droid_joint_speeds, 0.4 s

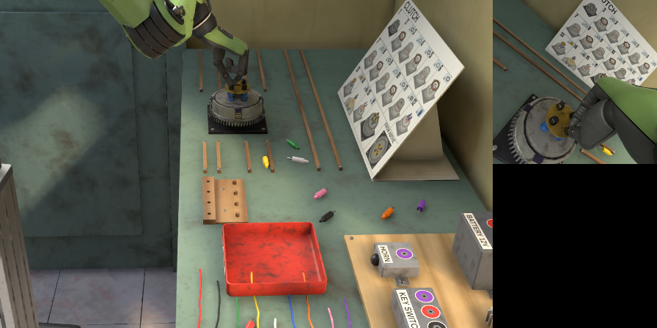R joints -7 39 93 -89 86, 356 -505 111, -10 -5 -99, 11 -99 3, 0, tips 13 43 121, 17 52 123, 6 44 68, -10 40 60. Torso joints 917. Base. Camera -1140 -619 814, 85 4 -53, 7 -100 3

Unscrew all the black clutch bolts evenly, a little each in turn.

[-0.40, 0.19, 0.23, 0.81, -1.14, 1.00, -0.003, -0.015, 0.012, -0.003, 0.014, 0.014, 0.000, 0.000, -0.007, 0.000, 0.003, -0.004, 0.000, 0.000, 0.000, 0.000]
